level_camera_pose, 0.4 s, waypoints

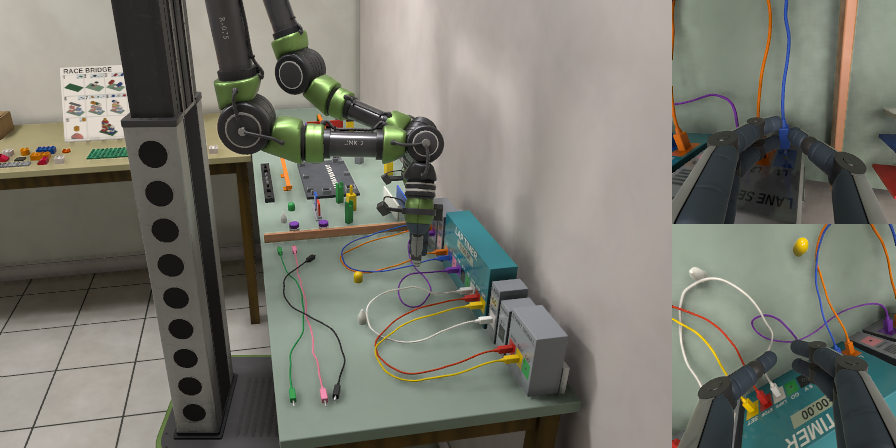R 161 608 1086, 5 97 24, 18 -24 95, 15, tips 0 -16 146, 12 16 146, -12 15 146. L 191 671 1379, 1 98 -20, 1 20 98, 6, tips 0 12 145, 12 -11 146, -12 -10 147. Base. Camera 1508, -1 44 90, 100 2 0
R540652522505597524518476595015t500500500i500500500m500500500 L548668595501598480501520598006t500500500i500500500m500500500 B500500500

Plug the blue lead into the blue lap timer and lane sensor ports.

L550668595501598480501520598000t500492497i500506498m500507497
